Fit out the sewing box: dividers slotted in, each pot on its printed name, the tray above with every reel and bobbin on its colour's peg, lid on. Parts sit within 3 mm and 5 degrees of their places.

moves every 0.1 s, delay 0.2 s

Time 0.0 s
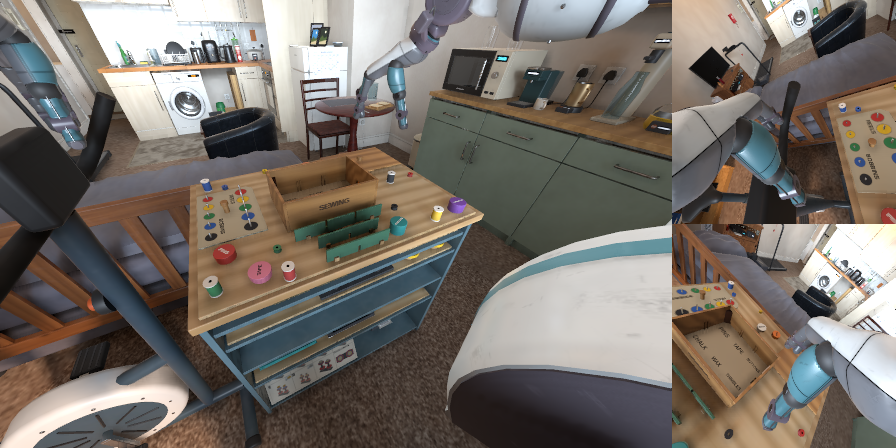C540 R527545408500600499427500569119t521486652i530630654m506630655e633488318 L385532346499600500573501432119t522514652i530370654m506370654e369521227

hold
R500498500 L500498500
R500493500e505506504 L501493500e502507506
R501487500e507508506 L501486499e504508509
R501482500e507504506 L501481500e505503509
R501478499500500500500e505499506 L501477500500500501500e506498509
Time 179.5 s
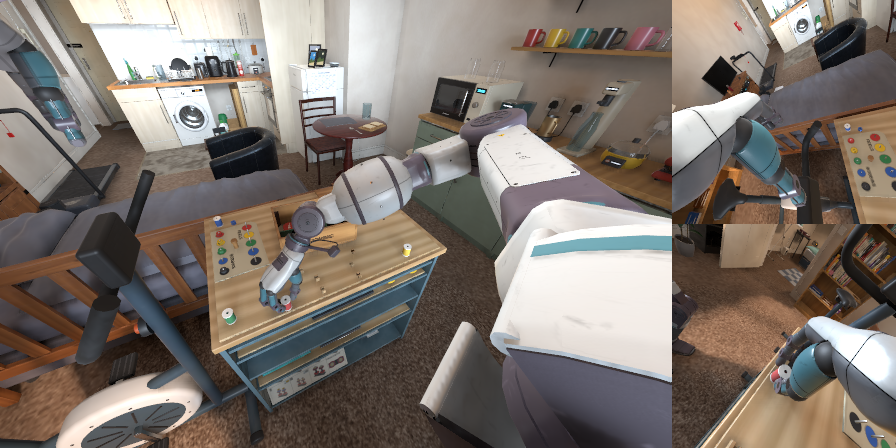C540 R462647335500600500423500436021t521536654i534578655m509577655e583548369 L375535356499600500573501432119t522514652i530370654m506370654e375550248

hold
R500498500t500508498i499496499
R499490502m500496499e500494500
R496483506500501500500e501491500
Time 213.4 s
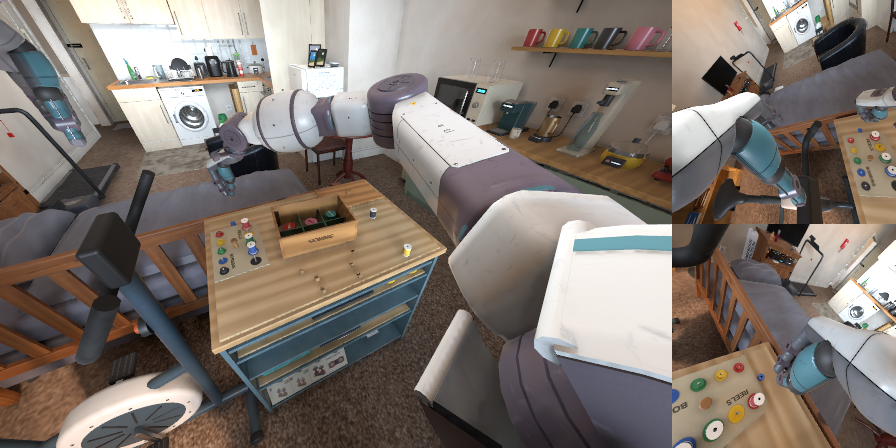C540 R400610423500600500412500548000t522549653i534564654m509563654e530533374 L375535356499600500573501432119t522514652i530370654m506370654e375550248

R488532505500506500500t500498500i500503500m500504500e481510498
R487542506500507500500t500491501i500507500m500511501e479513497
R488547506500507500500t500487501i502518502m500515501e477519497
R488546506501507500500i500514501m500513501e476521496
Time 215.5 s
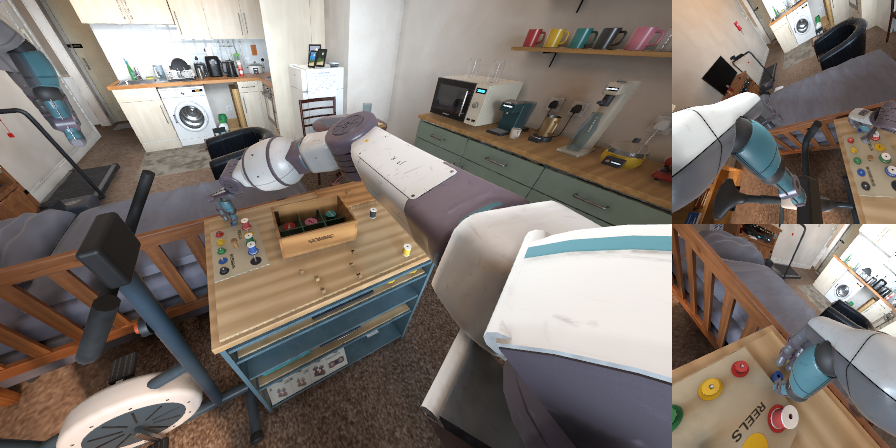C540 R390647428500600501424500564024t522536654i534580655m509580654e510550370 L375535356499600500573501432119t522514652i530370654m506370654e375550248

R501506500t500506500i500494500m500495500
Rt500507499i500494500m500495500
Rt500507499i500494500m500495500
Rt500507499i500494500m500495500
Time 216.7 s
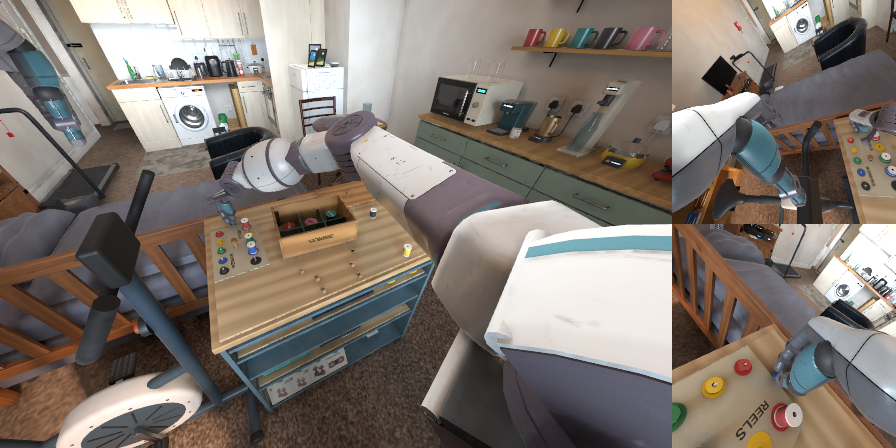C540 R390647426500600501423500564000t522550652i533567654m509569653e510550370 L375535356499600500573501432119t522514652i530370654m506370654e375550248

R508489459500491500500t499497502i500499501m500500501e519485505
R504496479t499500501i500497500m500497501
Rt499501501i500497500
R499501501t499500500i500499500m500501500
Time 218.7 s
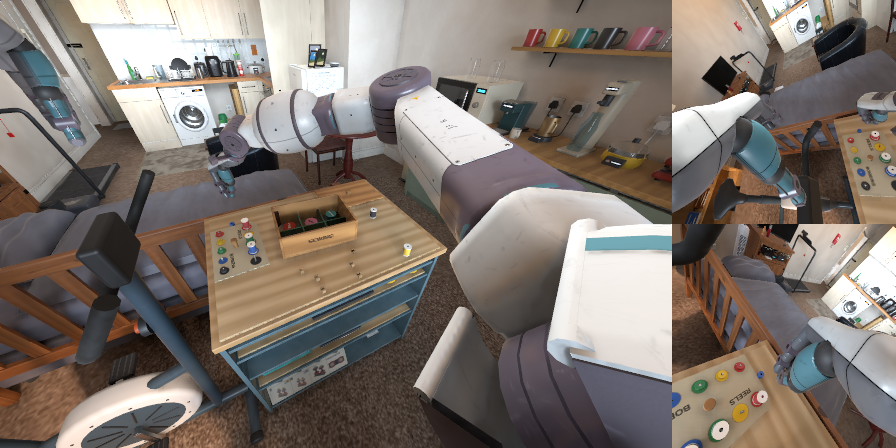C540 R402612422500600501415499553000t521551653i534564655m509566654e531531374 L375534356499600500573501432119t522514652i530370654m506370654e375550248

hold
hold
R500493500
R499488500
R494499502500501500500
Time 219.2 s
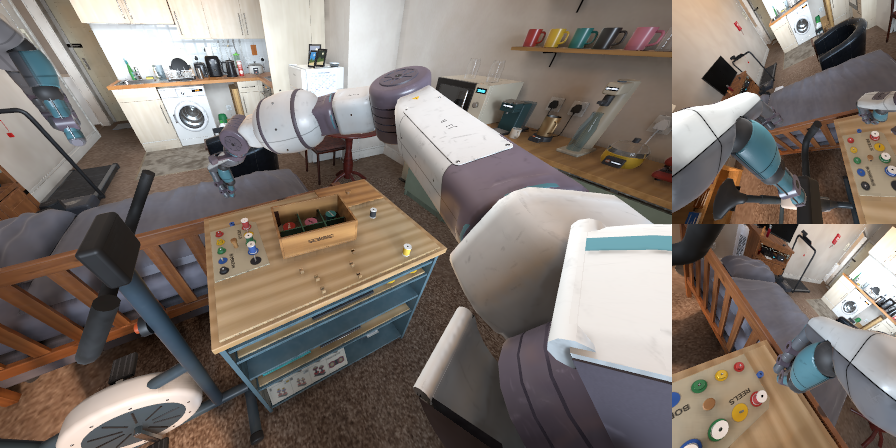C540 R402612422500600501415499553000t521551653i534564655m509566654e531531374 L375534356499600500573501432119t522514652i530370654m506370654e375550248

R489518504
R486535506500502500500t500498500i500504500m500503500e478516499
R485543507500502500500t500491500i500509500m500510500e476519498
R486545507500502500500t500486501i500513501m500514501e476522497
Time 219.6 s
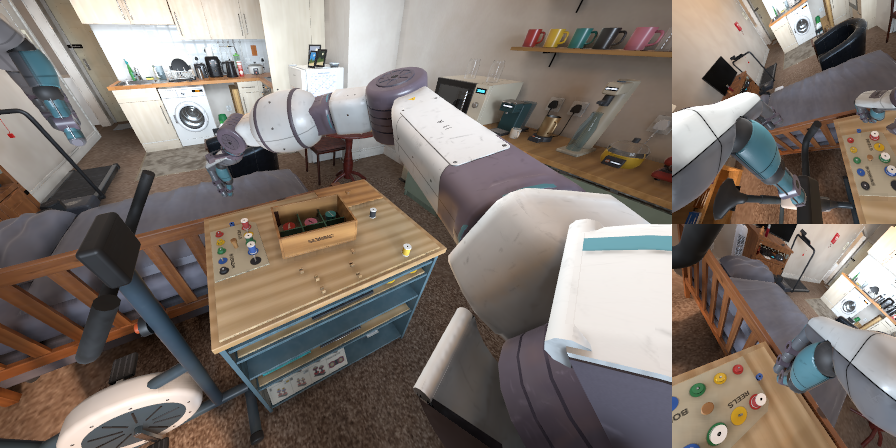C540 R399612423500600501416499554000t521551653i534564655m509566654e528532374 L375534356499600500573501432119t522514652i530370654m506370654e375550249

R487544506t500487501i500513500e474525497
R488540504500501500500t500492500m500506500e478523495
R490535504500502500500e480521495
R493523504i500502500
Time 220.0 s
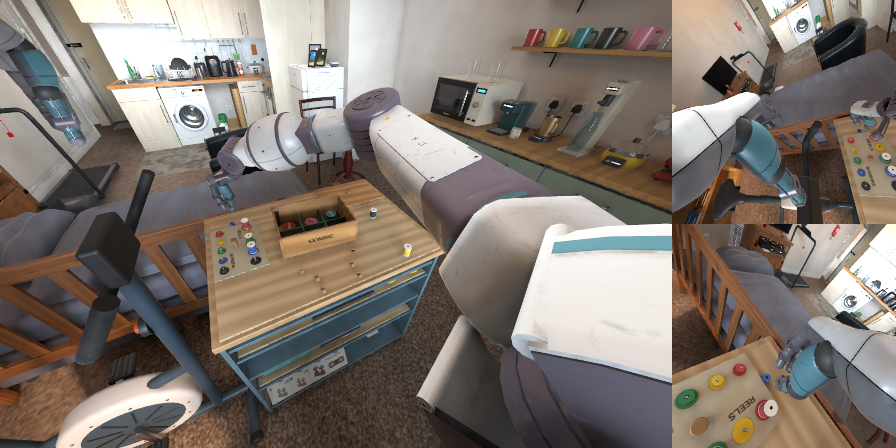C540 R393631425500600500417500556018t521539654i534576655m509578655e518541372 L375534356499600500573501432119t522514652i530370654m506370654e375550248

R495514502
R498506501
R499503500
hold
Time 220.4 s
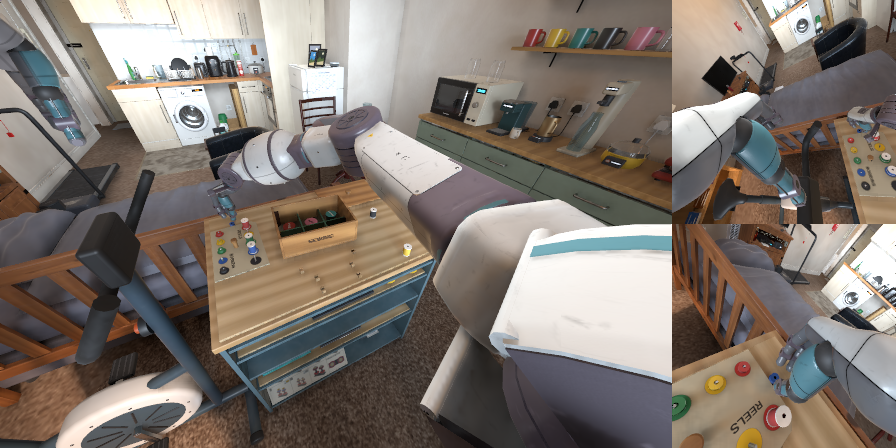C540 R390642426501600500418501558024t521536653i534580655m509580654e511548371 L375534356499600500573501432119t522514652i530370654m506370654e375550248

hold
hold
hold
hold
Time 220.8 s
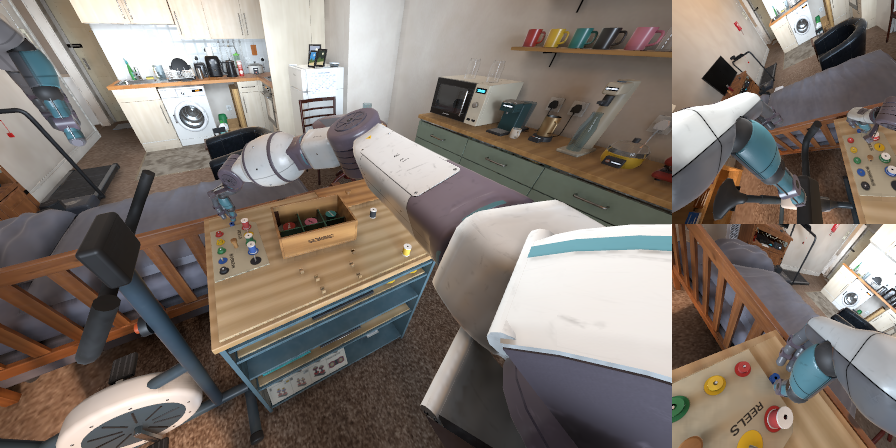C540 R389643427500600500418500558024t521536653i534580655m509580654e511549371 L375534356499600500573501432119t522514652i530370654m506370654e375550248

R500505500
R500511500
R499515500499500500500
R499515501t500501500i500498500m500499500
R500513501t500504500i500495500m500495500
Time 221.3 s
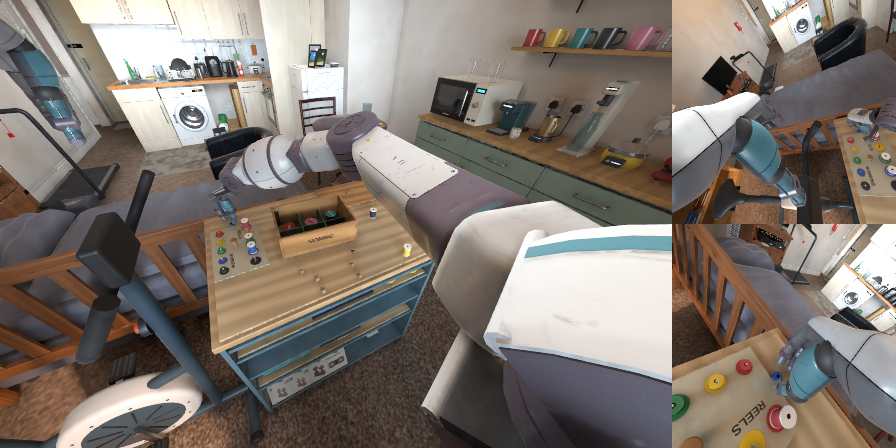C540 R389646427501600500418500558024t521536653i534580655m509580654e510550371 L375534356499600500573501432119t522514652i530370654m506370654e375550249

R501511500i500495500
R500505500t500504500i500494500m500495500
Rt500505500i500494500m500495500
Ri500494500m499500500
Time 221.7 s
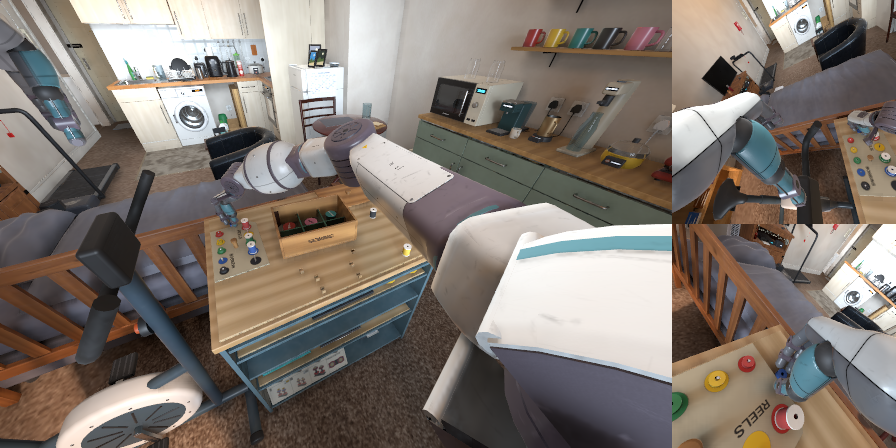C540 R389650427500600499418501558017t521538653i534576655m509576654e509554370 L375534356499600500573501432119t522514652i530370654m506370654e375550249

Rt500505500i500494500m500501500
Rt500507500i500493500
Rt501508500
Rt501509499
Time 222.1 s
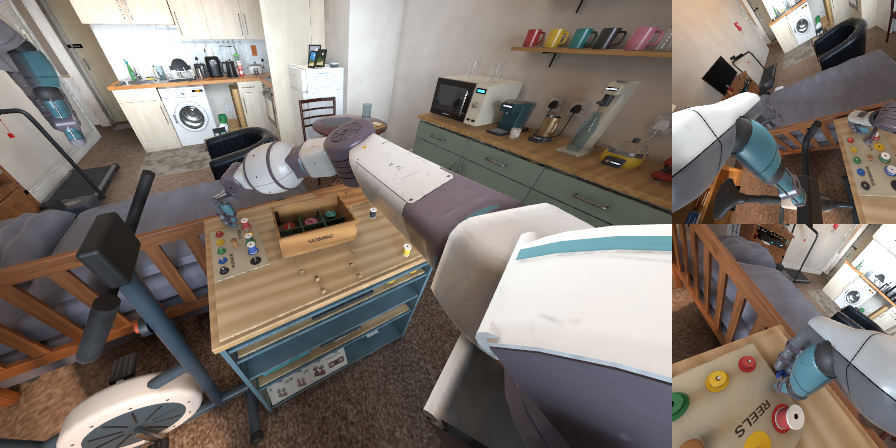C540 R389649427501600499418501558013t521539654i534570655m509576655e509554370 L375534356499600500573501432119t522514652i530370654m506370654e375550249

Rt501510499m500499500
Rt501507498i499497499m500498499
Rt501509497i499496498m500497498
Rt501509497i499496498m500496498
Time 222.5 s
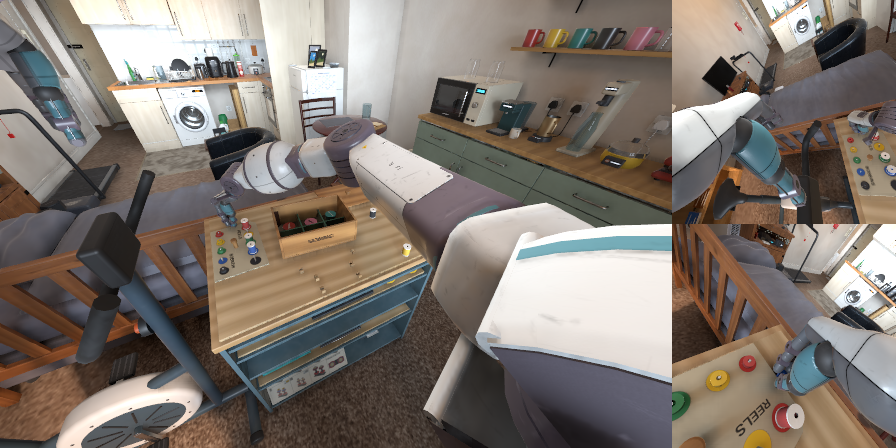C540 R389649427501600499418501558007t521543655i534565655m509576655e508554370 L375534356499600500573501432119t522514652i530370654m506370654e375550249

R500506502
Ri500499500
hold
R500505502t500506498
R500502502t500502500m500499500
R500500502t500499500i500501500m500501500e500495500
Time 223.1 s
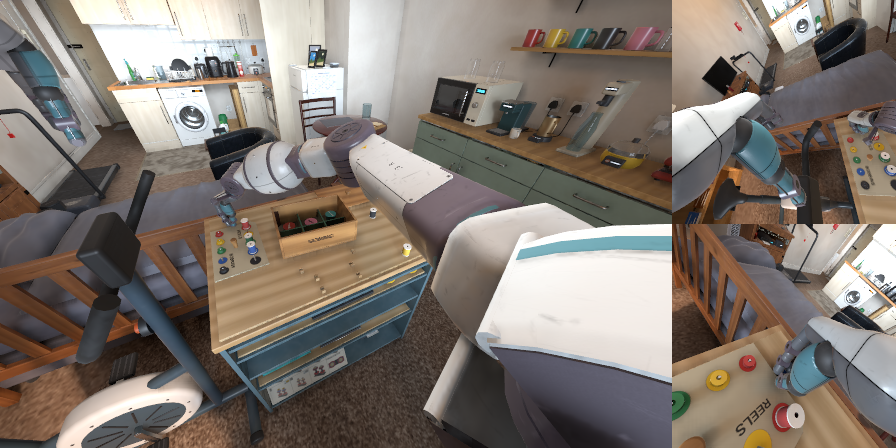C540 R389649427500600499418501558004t521545654i533562654m509576654e508554370 L375534356499600500573501432119t522514652i530370654m506370654e375550249

hold
Rt500499500i500502500m500501500
Rt500498500m500502500
Rt500496500i500505500m500504500
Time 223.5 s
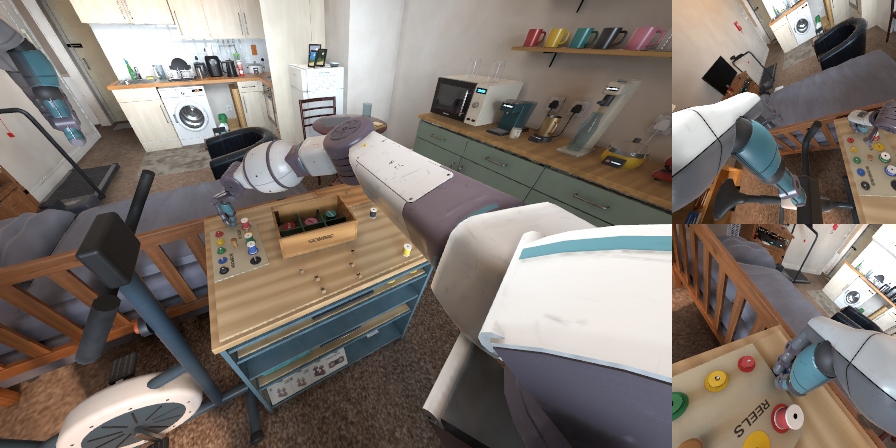C540 R389649427500600500418501558005t521544654i533562654m510577654e509553370 L375534356499600500573501432119t522514652i530370654m506370654e375550248

R499500501t500493500i500509500m500508500
R497500502t500493499i500514500m500508500
R495500503t500496499i500512500m500504500
R494501504i500508501
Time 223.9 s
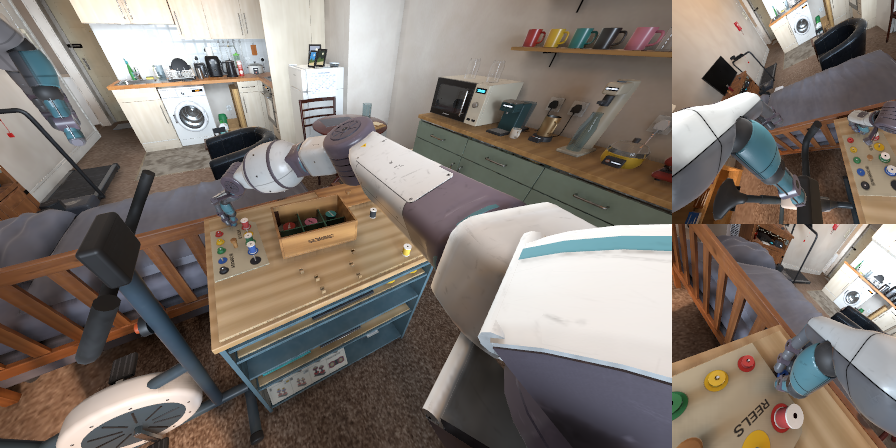C540 R389649427500600500418500558013t521540654i533567654m510581654e508553370 L375534356499600500573501432119t522514652i530370654m506370654e375550249

R493501504m500498500
R493500505m500497500
R494500504
R495500504m500497500
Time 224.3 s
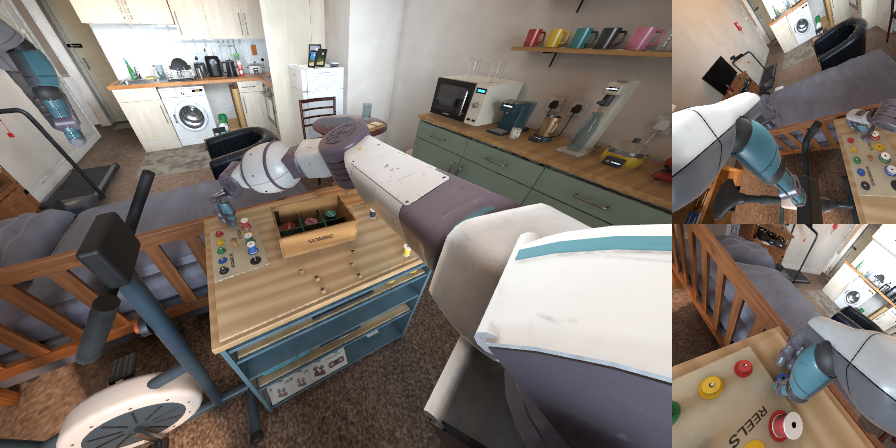C540 R387649429500600499418501558025t521536653i533579654m510585654e505555369 L375534356499600500573501432119t522514652i530370654m506370654e375550248

R497501503m500497500
R498500502
R499500501
R499500500
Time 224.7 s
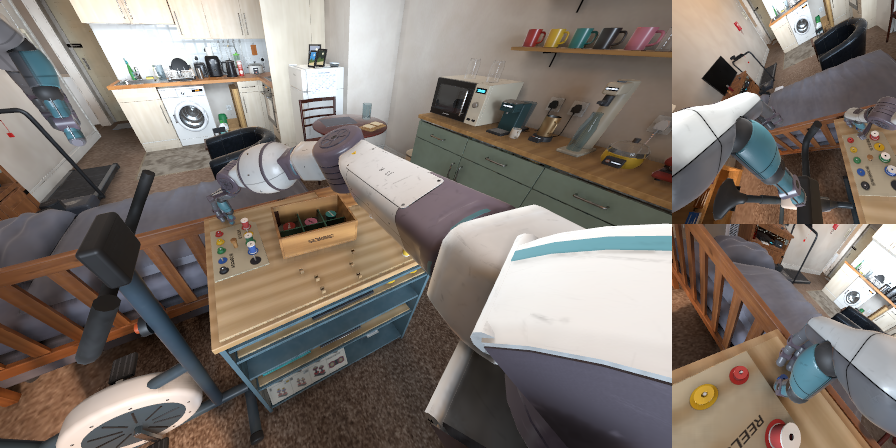C540 R384649430500600499418501558024t521536653i533579655m509581654e502557367 L375534356499600500573501432119t522514652i530370654m506370654e375550248

hold
hold
R502500501500495500500i500501500m500501500
R503500501501490500500
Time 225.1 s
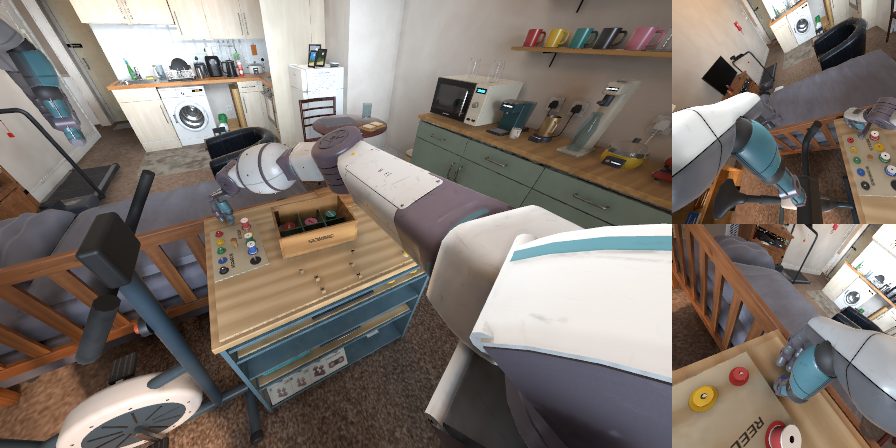C540 R384649430500600500418501558023t521536653i533579655m509580654e502557367 L375534356499600500573501432119t522514652i530370654m506370654e375550248

R504500501501489500500
R503500500500489500500
R503501500500488500500
R503501501500488500500
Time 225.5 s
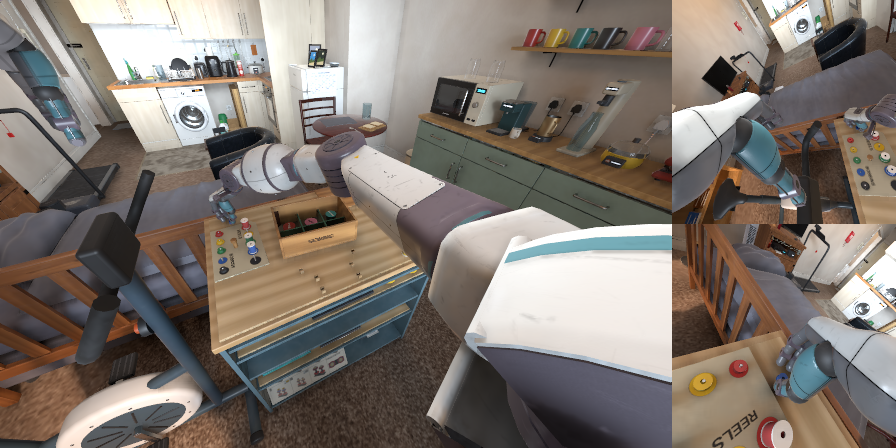C540 R385649430501600501411500546024t521536653i533580655m509581654e504559367 L375534356499600500573501432119t522514652i530370654m506370654e375550248

R503501501500489500500
R502500501500490500500
R502501500499493500500
R501502500
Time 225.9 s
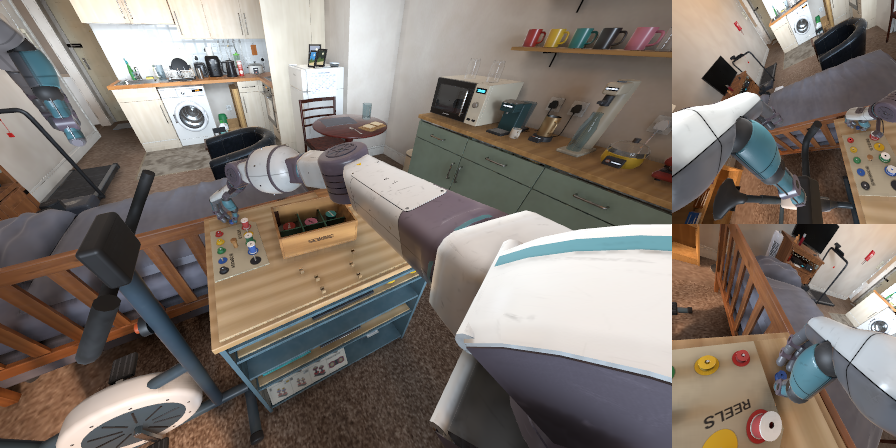C540 R386649431500600501405500530024t521536653i533580655m509581654e504564367 L375534356499600500573501432119t522514652i530370654m506370654e375550248

R500503500
R500504500
R500503500
hold
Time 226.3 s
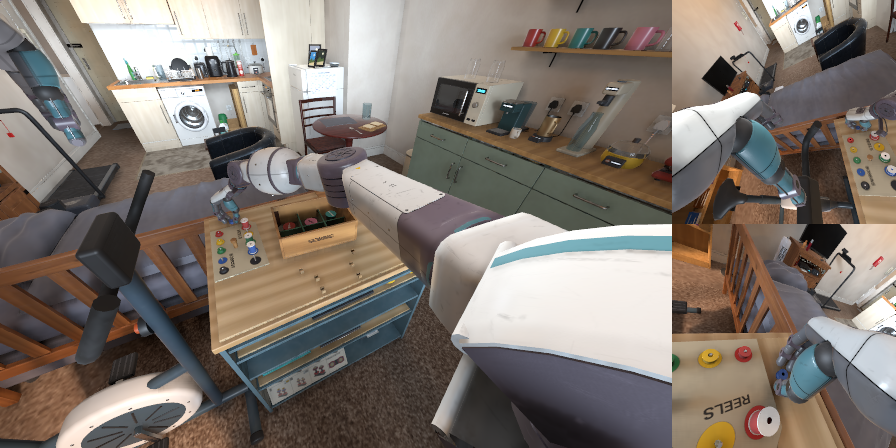C540 R387650431500600500403500526024t521536653i533580655m509581654e503566366 L375534356499600500573501432119t522514652i530370654m506370654e375550248

Ri500498500m500499500
Rt500504500i500495500m500495500
hold
Ri500495500m500495500
Rt500503500i500495500m500495500
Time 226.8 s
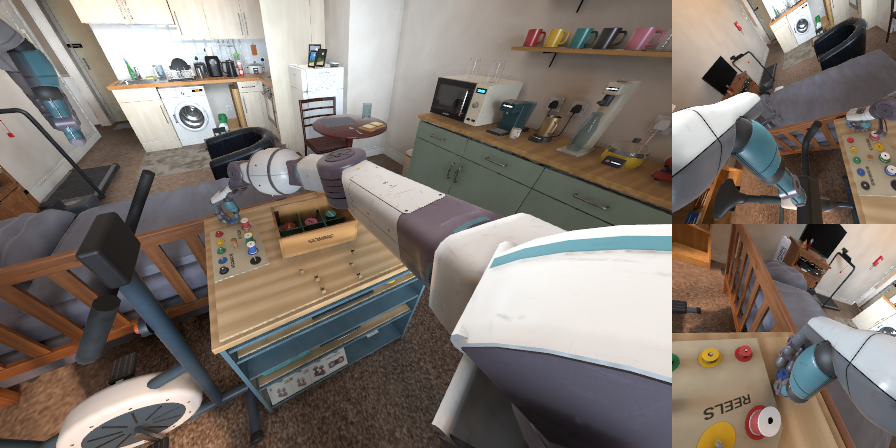C540 R387651431500600500403500526020t521537653i533577655m510578654e503567366 L375534356499600500573501432119t522514652i530370654m506370654e375550249

Rt500504500i500495500m500495500
Rt500499500i500494500m500501500
Ri500494500
Rt501503499i500499499m499497499
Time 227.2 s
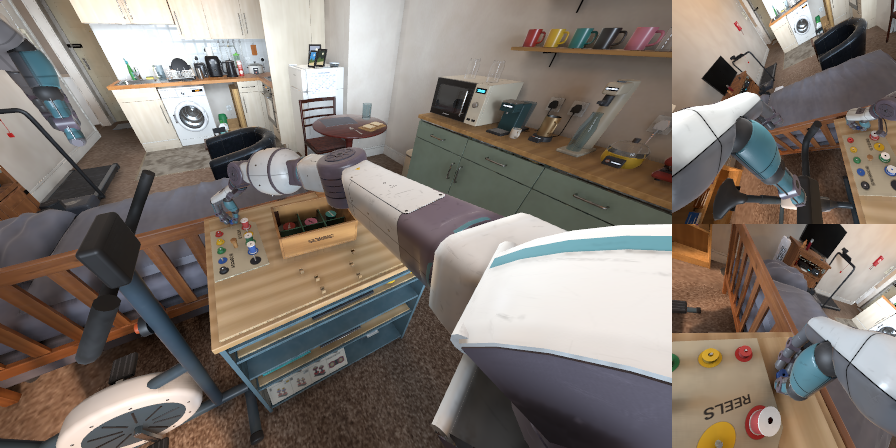C540 R387651431500600500403500526013t521539653i534572655m510574655e503567366 L375534356499600500573501432119t522514652i530370654m506370654e375550249

Rt501509499i499499499m499495499
Rt501506499
hold
Ri500499499
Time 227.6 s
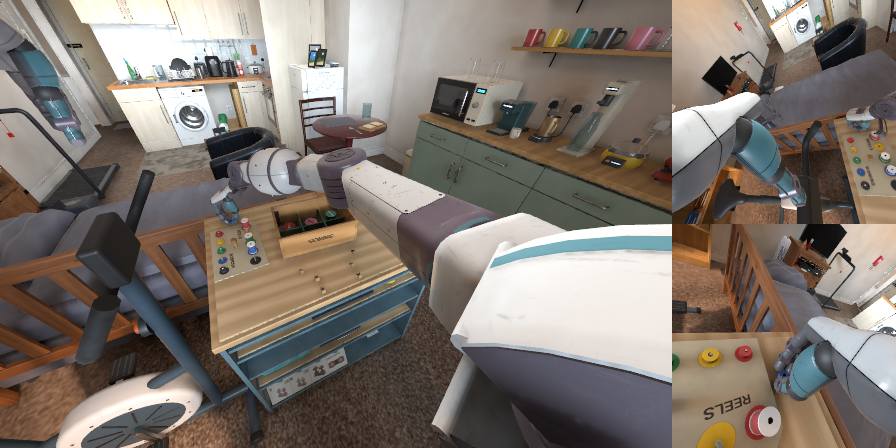C540 R387651431500600500403500526011t522540653i533569654m509574655e503567366 L375534356499600500573501432119t522514652i530370654m506370654e375550249

Rt499504499
hold
Rt499505499
hold
R500499500t499504499
R500493499t499505499e503491503
R500485496t499504499
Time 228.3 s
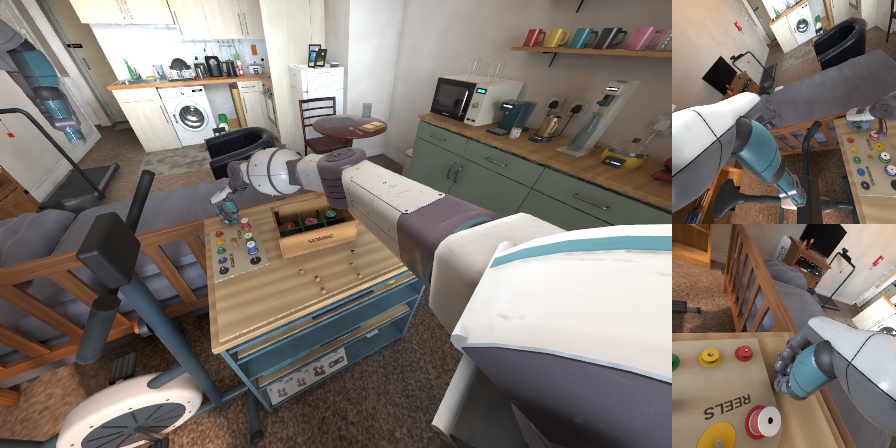C540 R387651431500600500403500526011t521540653i533569654m509574655e503567366 L375534356499600500573501432119t522514652i530370654m506370654e375550249

R504479482
R508480465
R511482456
R511484453t499505498e531471510
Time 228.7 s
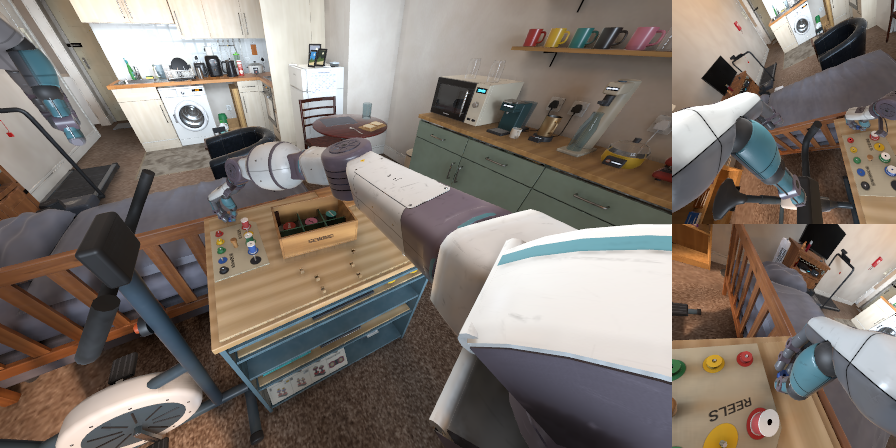C540 R388645427501600500404500526011t521540653i533569654m509574655e508561369 L375534356499600500573501432119t522514652i530370654m506370654e375550248

R511485453t499506498m500496498e526471507
R510485453m500495498
R510484453
R511487453
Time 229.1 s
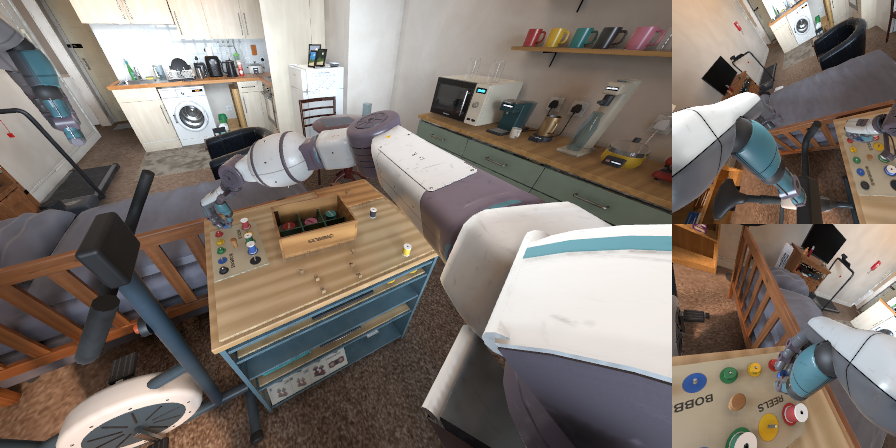C540 R392639408500600501404500527011t521540653i533569654m509574655e522549373 L375534356499600500573501432119t522514652i530370654m506370654e375550249

R511492453e515486502
R510500455e510490501
R508515466
R504526479
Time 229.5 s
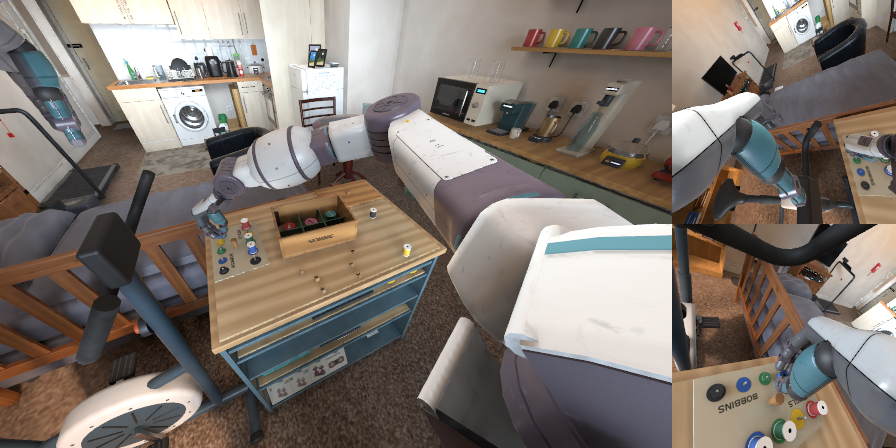C540 R397633388500600501404500527011t521540653i533569654m509574655e530541375 L375535356499600500573501432119t522514652i530370654m506370654e375550248

R502526490
R500515497t499504499i500501500m500496498
R500507500
R500503499
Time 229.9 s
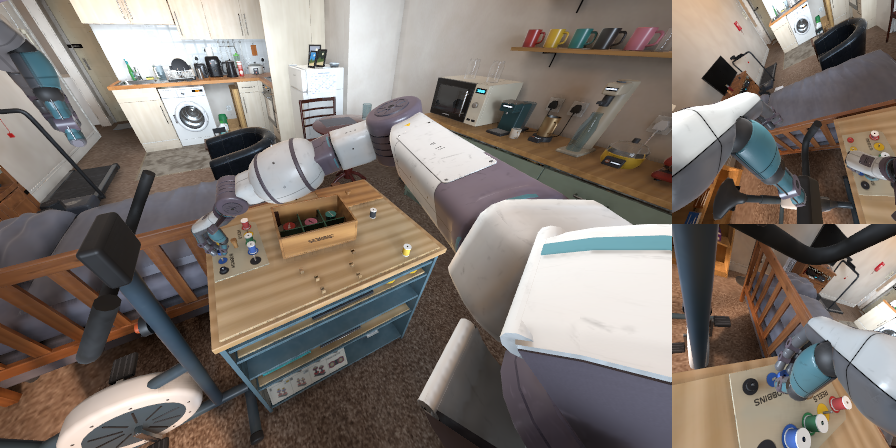C540 R399642378501600500404500527011t521540653i533569654m509574655e531544375 L375535356499600500573501432119t522514652i530370654m506370654e375550248

Ri500499500
R500501500
hold
hold
